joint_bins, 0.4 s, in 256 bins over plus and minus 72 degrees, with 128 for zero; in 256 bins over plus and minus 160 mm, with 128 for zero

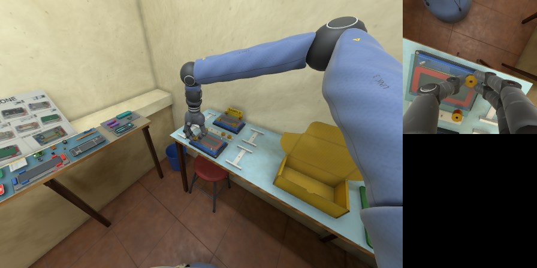R joints 109 9 -108 98 -73 16 103, 714 113 66, 0 0 -100, 25 97 0, 15, tips 0 -20 177, 15 17 177, -15 18 178. Torso joints 556. Base. Camera 142 7 581, 76 9 -64, 12 -99 0

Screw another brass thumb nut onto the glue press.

124 129 134 127 122 125 196 1 128 126 129 128 129 128 128 129 129 128 128 128 128
